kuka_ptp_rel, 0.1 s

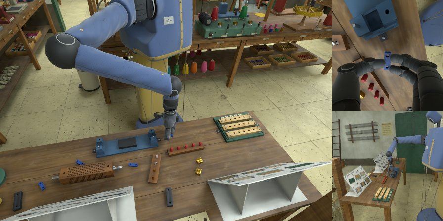R joints 92 59 -118 121 -66 -13 20, 575 -358 47, 1 0 -100, -64 77 -1, 9, tips 0 -17 159, 15 14 160, -15 15 160. Torso joints 761. Base. Camera 1098 -800 880, -57 45 -68, 60 80 2

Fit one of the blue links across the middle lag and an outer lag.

PTP_REL {A1 0.37, A2 -0.05, A3 0.24, A4 0.26, A5 -0.46, A6 0.33, A7 0.39}
GRIP(0.0)
